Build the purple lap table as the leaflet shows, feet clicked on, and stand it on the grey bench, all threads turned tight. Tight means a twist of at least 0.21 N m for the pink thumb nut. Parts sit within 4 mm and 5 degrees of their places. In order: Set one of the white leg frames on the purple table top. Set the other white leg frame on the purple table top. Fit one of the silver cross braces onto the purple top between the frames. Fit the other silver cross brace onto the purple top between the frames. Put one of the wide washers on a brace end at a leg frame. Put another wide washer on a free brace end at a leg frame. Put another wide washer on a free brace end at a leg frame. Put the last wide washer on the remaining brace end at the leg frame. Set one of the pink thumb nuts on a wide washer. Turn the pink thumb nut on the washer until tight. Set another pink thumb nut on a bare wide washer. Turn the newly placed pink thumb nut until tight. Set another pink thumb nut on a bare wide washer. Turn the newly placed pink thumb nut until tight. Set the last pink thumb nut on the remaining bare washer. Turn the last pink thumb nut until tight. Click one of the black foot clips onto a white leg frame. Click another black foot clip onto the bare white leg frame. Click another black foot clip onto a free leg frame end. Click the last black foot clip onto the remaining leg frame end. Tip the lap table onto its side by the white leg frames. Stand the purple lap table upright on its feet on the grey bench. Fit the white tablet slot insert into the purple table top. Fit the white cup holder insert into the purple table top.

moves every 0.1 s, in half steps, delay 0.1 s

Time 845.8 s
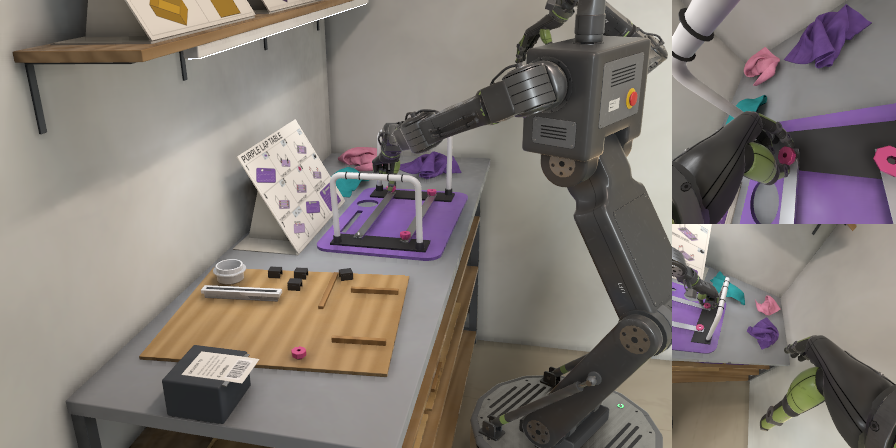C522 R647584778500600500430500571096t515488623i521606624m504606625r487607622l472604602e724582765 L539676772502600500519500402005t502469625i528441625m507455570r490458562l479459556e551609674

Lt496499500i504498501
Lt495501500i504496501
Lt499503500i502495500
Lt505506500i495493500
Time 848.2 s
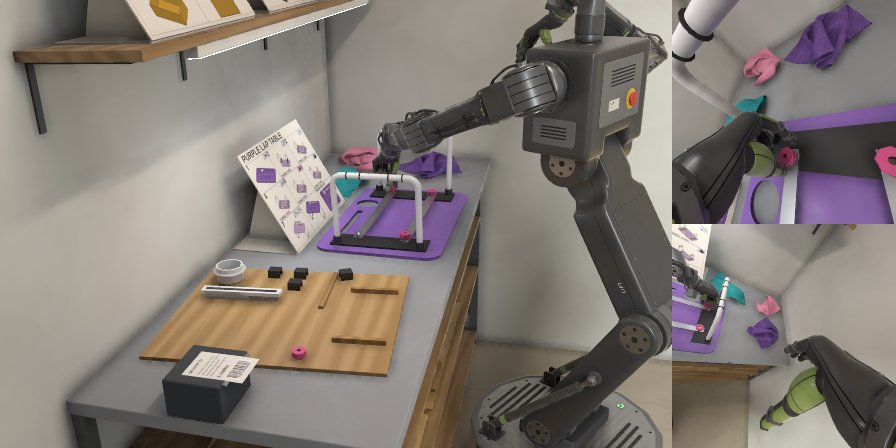C522 R647585778500600500430500571096t515488623i521606624m504606625r487607622l472604602e724582765 L539676773502600500519500402009t497470625i532437626m507455570r490458562l479459556e551609675

Lt516508500i486492500
Lt515505499i487496499
Lt509498499i492503499
Lt504490498i497511498
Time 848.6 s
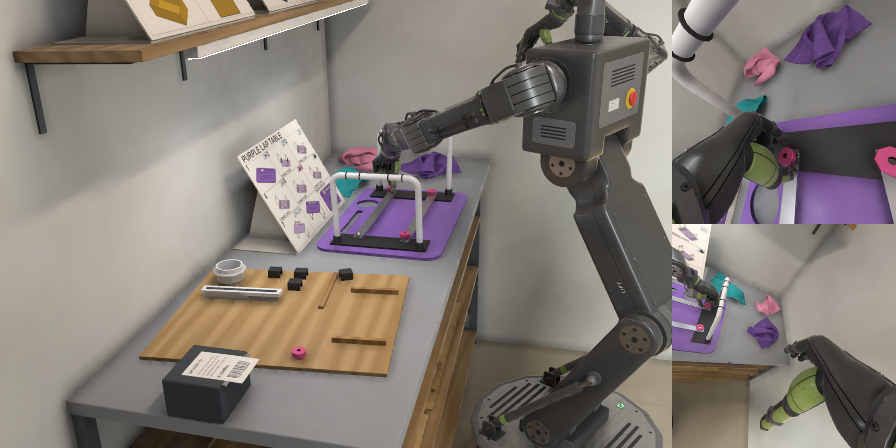C522 R647584778500600500430500571096t515488623i521606624m504606625r487607622l472604602e725582765 L539676772502600500519500402018t514476624i516431625m507455570r490458562l479459556e551609675

Lt502485497i500515497
Lt499486497i502514497
Lt498486497
Lt497486497i503513497
Lt497485497i504513496
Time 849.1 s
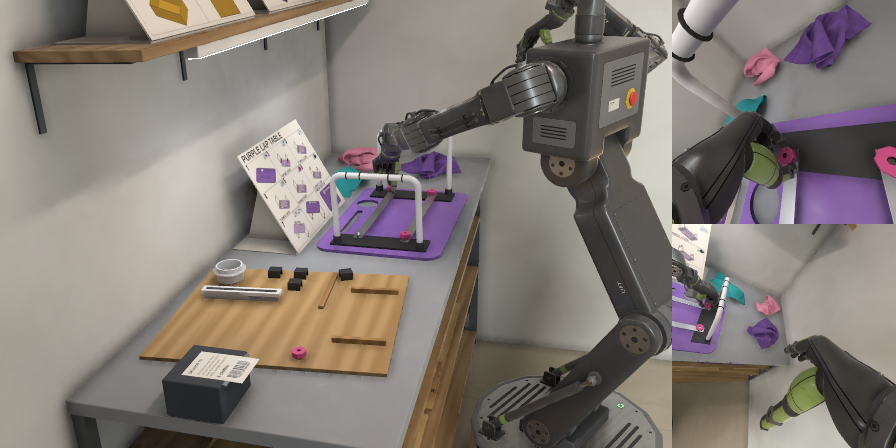C522 R647584778500600500430500571096t515488623i521606624m504606625r487607622l472604602e724582765 L539676772502600500519500402013t513474624i516435625m507455570r490458562l479459556e551609675

Lt497484497i505514496
Lt497483497i505514496
Lt498482497i503514496
Lt500482497i501514496
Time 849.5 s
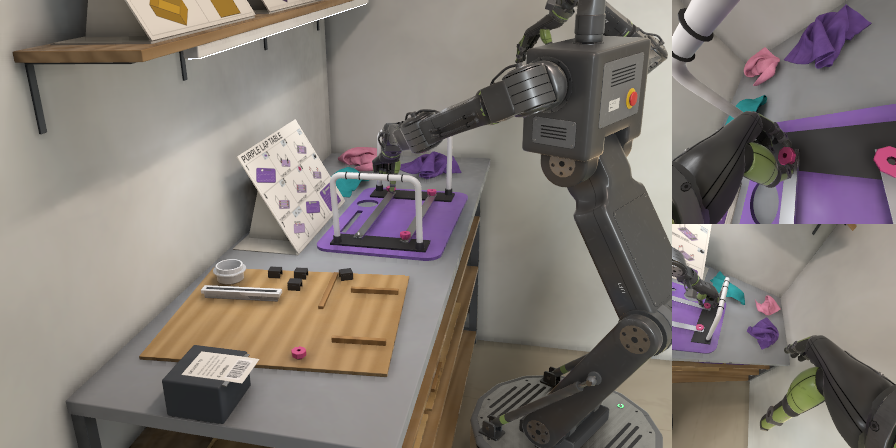C522 R647584778500600500430500571096t515488623i521606624m504606625r487607622l472604602e724582765 L539676772502600500519500402010t506472625i524438625m507455570r490458562l479459556e551609675

Lt501482498i499513496
Lt496496500i503500500
Lt495499500i505497501
Lt496501500i505496501
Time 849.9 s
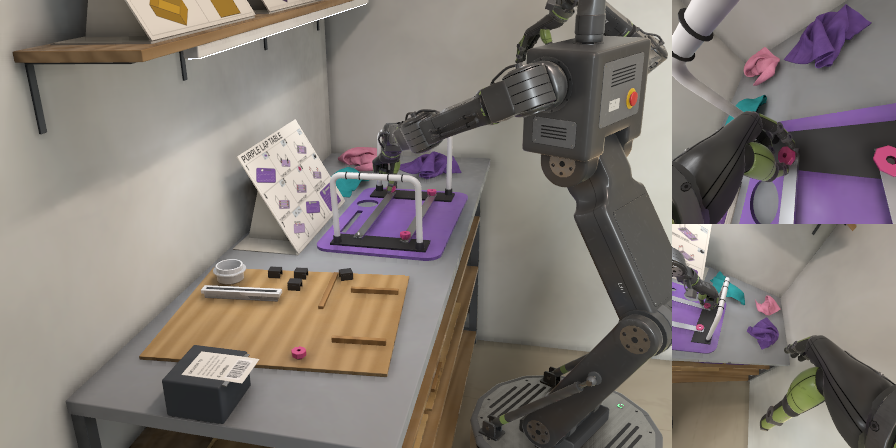C522 R647584778500600500430500571096t515488623i521606624m504606625r487607622l472604602e724582765 L539676772502600500519500402005t500469625i529441625m507455570r490458562l479459556e551609675

Lt499503499i501494500
Lt507506500i494492500
Lt514508500i487492500
Lt516507500i485494500
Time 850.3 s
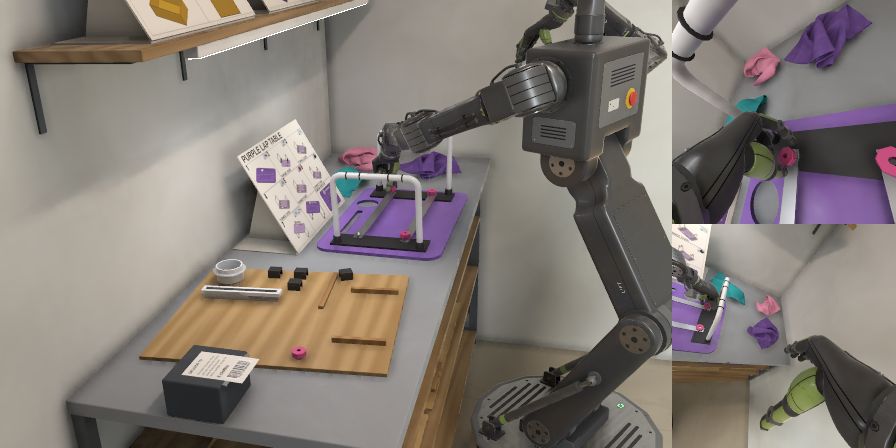C522 R647585778500600500430500571096t515488623i521606624m504606625r487607622l472604602e724582765 L539676773502600500519500402013t501473625i528434625m507455570r490458562l479459556e551609675

Lt511501499i489500499
Lt505493499i495508499
Lt502486498i500514498
Lt501485497i501515497
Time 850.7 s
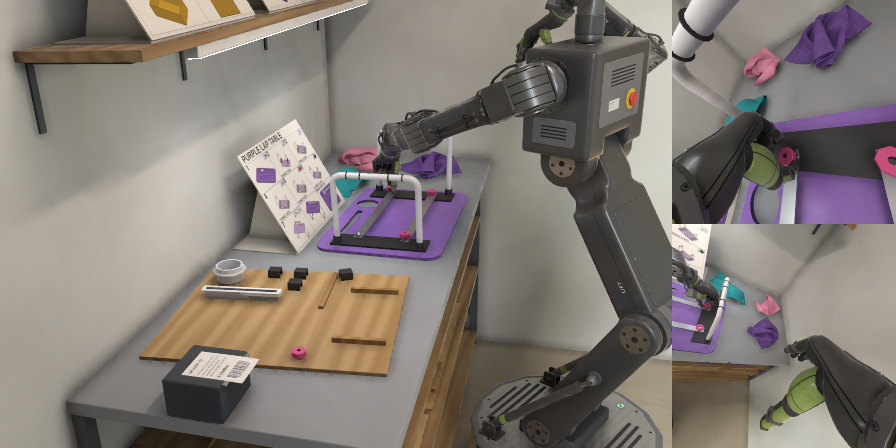C522 R647584778500600500430500571096t515488623i521606624m504606625r487607622l472604602e724582765 L539676772502600500519500402015t515474624i515433625m507455570r490458562l479459556e551609675

Lt498486497i502514497
Li503513496
Lt497486497i505514496
Lt496484497i505514496
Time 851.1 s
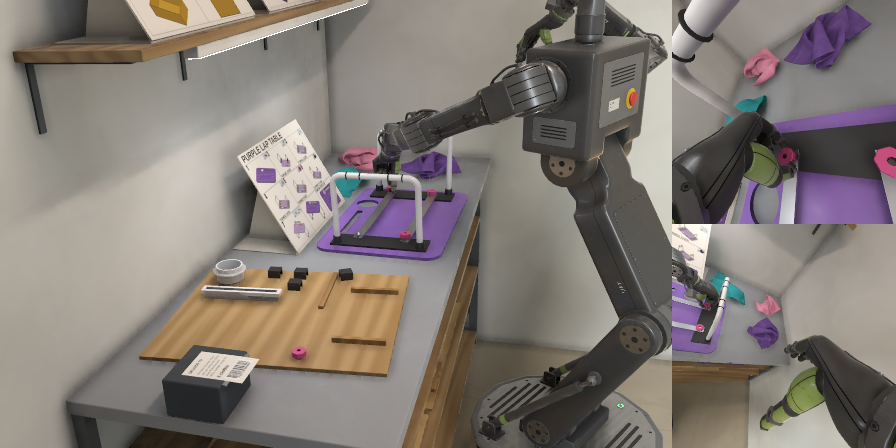C522 R647584778500600500430500571096t515488623i521606624m504606625r487607622l472604602e724582765 L539676773502600500519500402013t513473625i517435625m507455570r490458562l479459556e551609675

Lt496483497i504514496
Lt498482497i503514496
Lt499482497i502515496
Lt501482497
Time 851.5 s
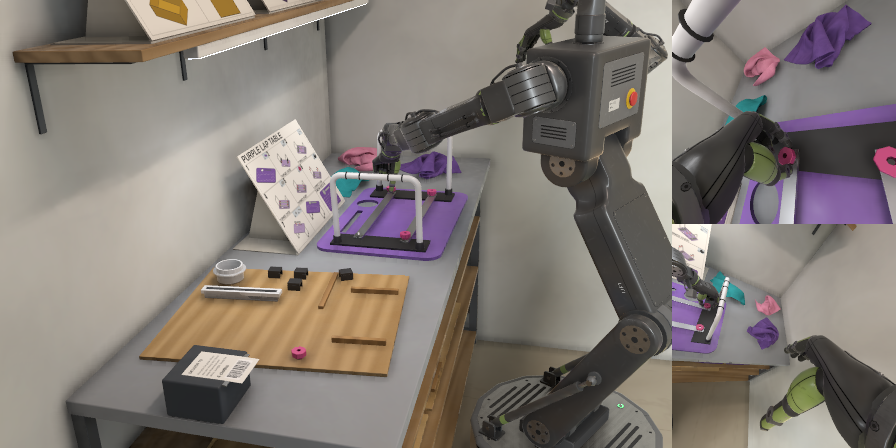C522 R647584778500600500430500571096t515488623i521606624m504606625r487607622l472604602e724582765 L539676772502600500519500402009t505471625i525438625m507455570r490458562l479459556e551609675

Li498514496
Lt496499500i504499500
Lt495501500i505496500
Lt497503500i503495500
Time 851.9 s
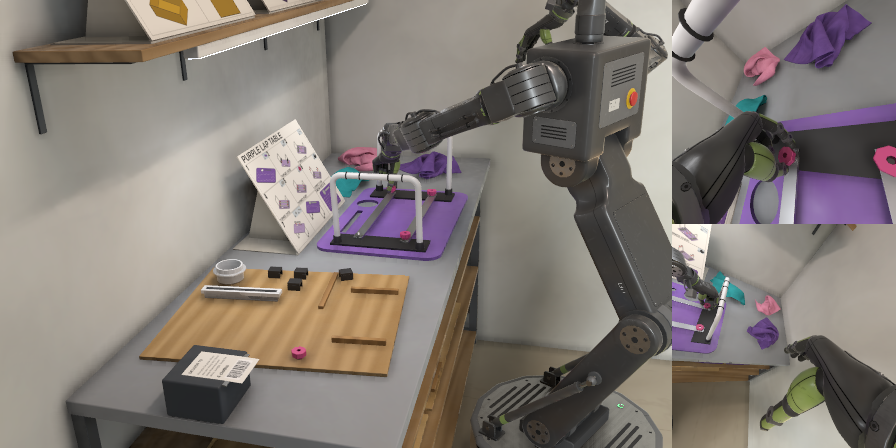C522 R647584778500600500430500571096t515488623i521606624m504606625r487607622l472604602e724582765 L539676772502600500519500402005t500469625i530441625m507455570r490458562l479459556e551609675

Lt503505500i497493501
Lt511508500i489492500
Lt516508500i485493500
L500498496t513504499i487497499
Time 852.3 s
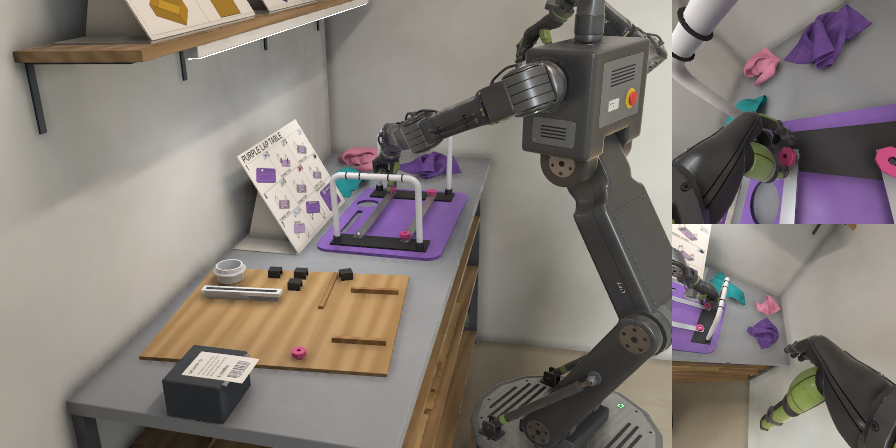C522 R647584778500600500430500571096t515488623i521606624m504606625r487607622l472604602e724582765 L539676773502600500519500402016t505474625i525432626m507455570r490458562l479459556e551609675

Lt508496499i493504499
Lt503488498i498512498
Lt502484497i501515497
Lt498487497i502514497
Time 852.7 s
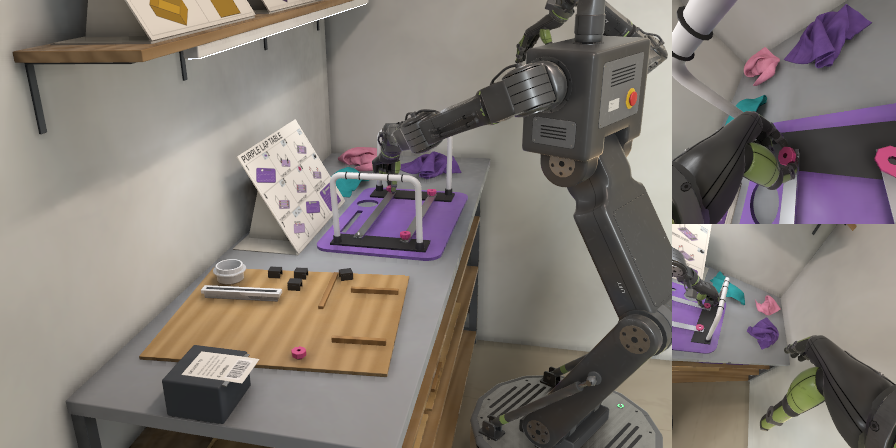C522 R647584778500600500430500571096t515488623i521606624m504606625r487607622l472604602e724582765 L539676772502600500519500402014t515473624i515434625m507455570r490458562l479459556e551609675

Lt497487497i503513497
Lt497486497i504514496
Lt497485497i505514496
Lt497484497i504514496
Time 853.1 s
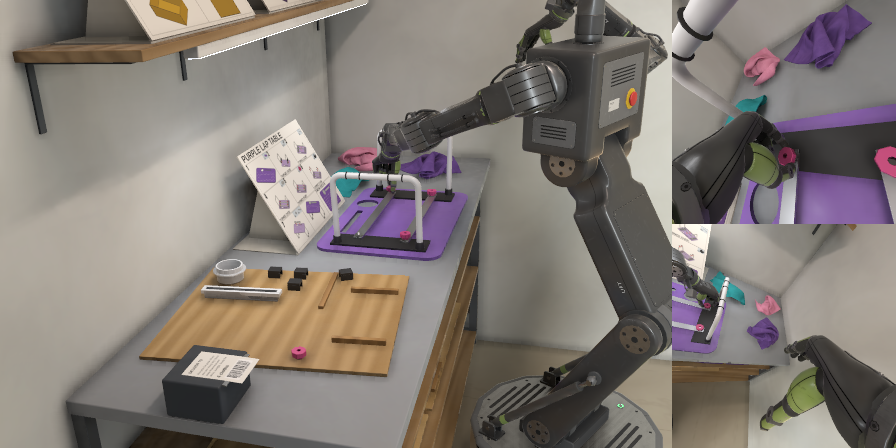C522 R647584778500600500430500571096t515488623i521606624m504606625r487607622l472604602e724582765 L539676773502600500519500402012t511473624i518435625m507455570r490458562l479459556e551609675

Lt498483497i504514496
Lt499483497i502515496
Lt501482498i501515496
hold
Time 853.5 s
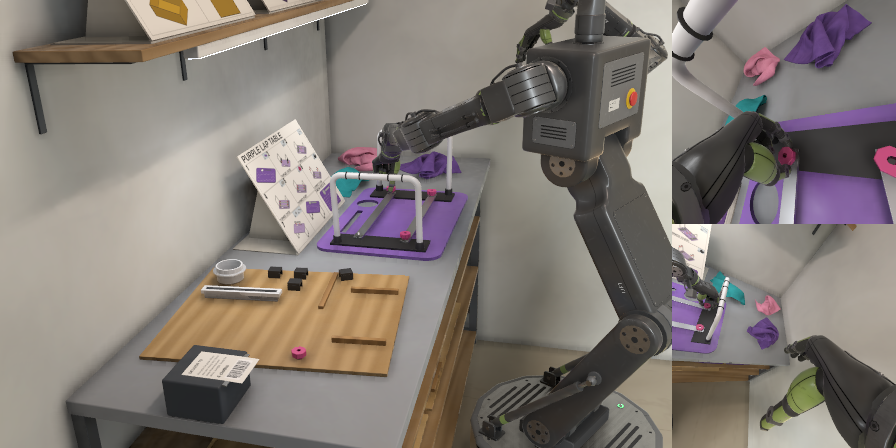C522 R647584778500600500430500571096t515488623i521606624m504606625r487607622l472604602e724582765 L539676772502600500519500402007t503470624i526440625m507455570r490458562l479459556e551609675

Lt497497500i504500500
Lt495501500i505497501
Lt496502500i505496501
Lt501504500i500494500
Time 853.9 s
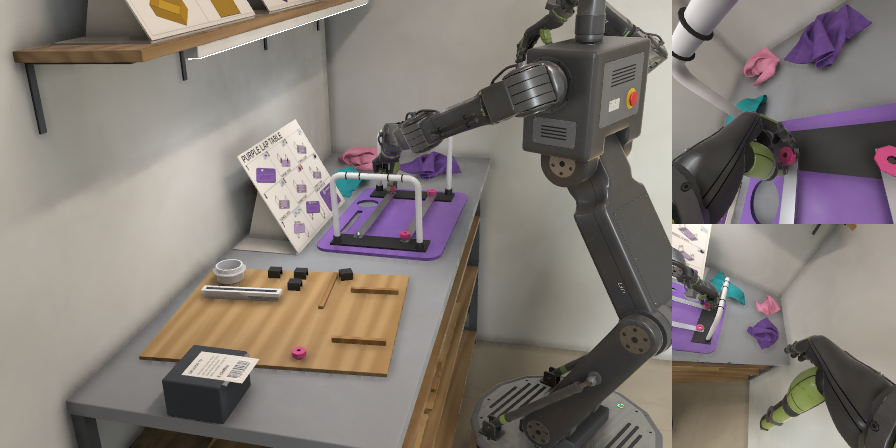C522 R647584778500600500430500571096t515488623i521606624m504606625r487607622l472604602e724582765 L539676772502600500519500402006t498469625i531440626m507455570r490458562l479459556e551609675

Lt509507500i492492500
Lt515508500i486492500
Lt515506500i485494500
Lt510500499i490501499
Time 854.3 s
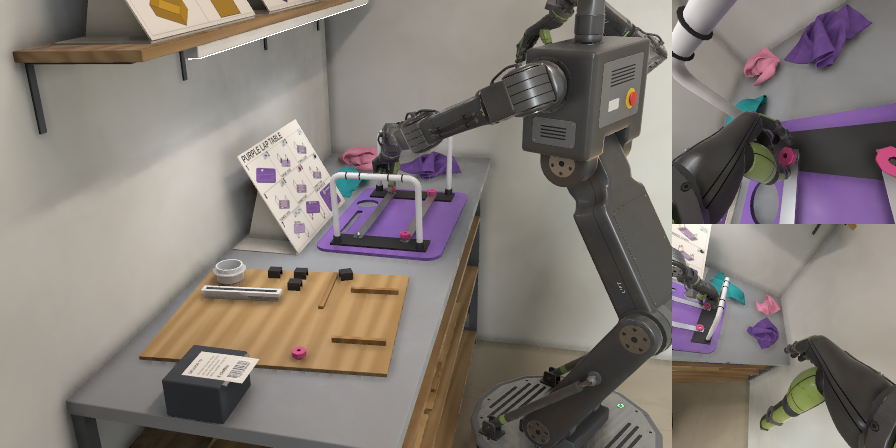C522 R647584778500600500430500571096t515488623i521606624m504606625r487607622l472604602e724582765 L539676772502600500519500402018t508476625i522431626m507455570r490458562l479459556e551609675

Lt505491498i497509498
Lt502485497i501515497
Lt498486497i502515497
Li502513497
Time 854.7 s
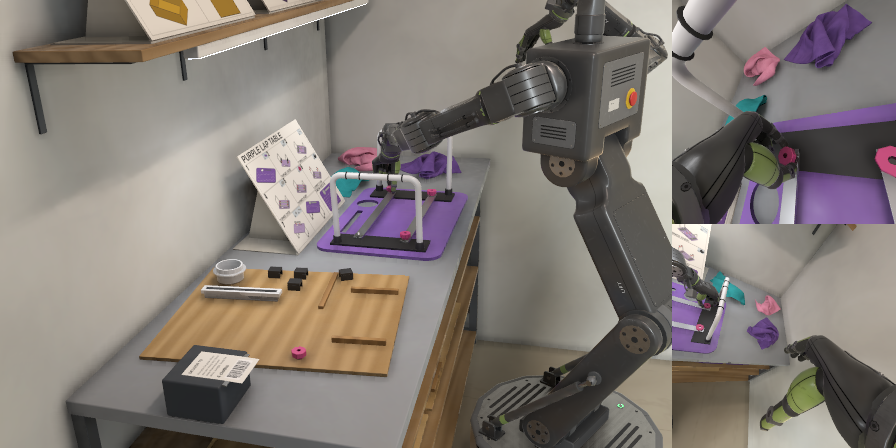C522 R647584778500600500430500571096t515488623i521606624m504606625r487607622l472604602e724582765 L539676772502600500519500402013t515473624i516435625m507455570r490458562l479459556e551609675

Lt497487497i503513497
Lt497486497i504513496
Lt497485497i504513496
Lt497484497i504514496
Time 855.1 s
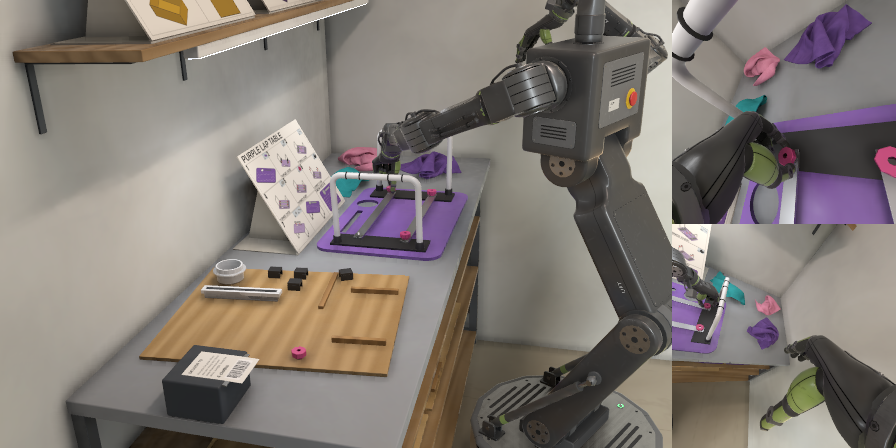C522 R647584778500600500430500571096t515488623i521606624m504606625r487607622l472604602e724582765 L539676772502600500519500402012t510473624i519436625m507455570r490458562l479459556e551609675

Lt498483497i503514496
Lt499482498i502514497
Lt501482498i500514496
Lt496496500i504501500
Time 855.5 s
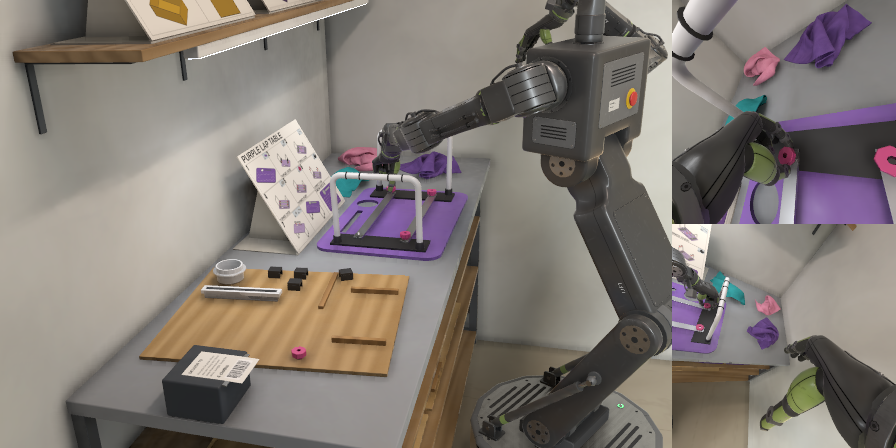C522 R647584778500600500430500571096t515488623i521606624m504606625r487607622l472604602e724582765 L539676772502600500519500402007t502470625i526440625m507455570r490458562l479459556e551609675

Lt496499500i505498500
Lt496501500i505496500
Lt499503500i502495500
Lt505506500i495493500
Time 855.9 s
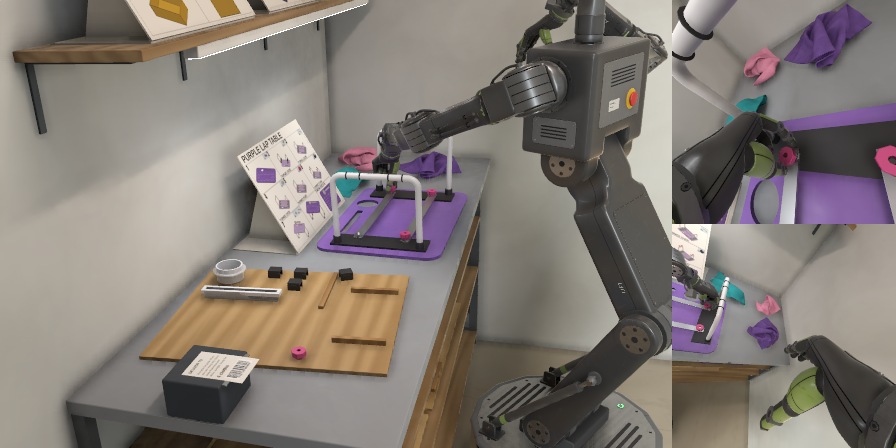C522 R647585778500600500430500571096t515488623i521606624m504606625r487607622l472604602e724582765 L539676773502600500519500402007t497469625i532439625m507455570r490458562l479459556e551609675

Lt513508500i488492500
Lt517507499i485494500
Lt513503499i489498500
Lt507495499i495506499
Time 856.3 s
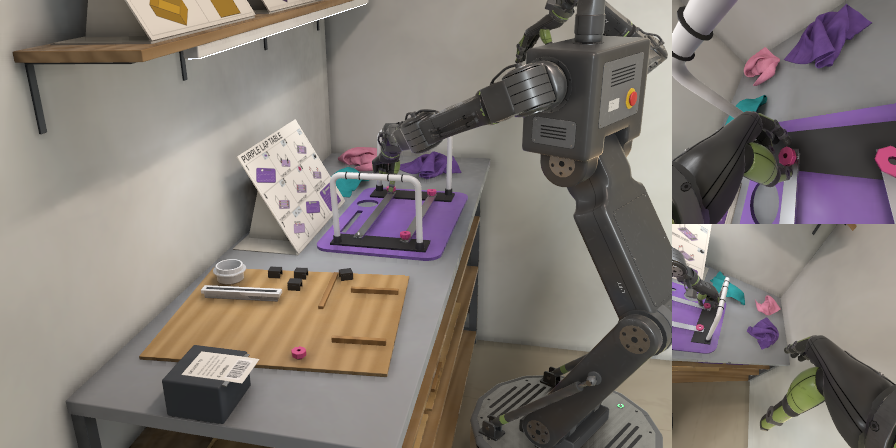C522 R647584778500600500430500571096t515488623i521606624m504606625r487607622l472604602e724582765 L539676772502600500519500402019t512477625i519430625m507455570r490458562l479459556e551609675

Lt502487498i499513498
Lt502484497i501515497
Lt498486497i502513497
Lt498487497
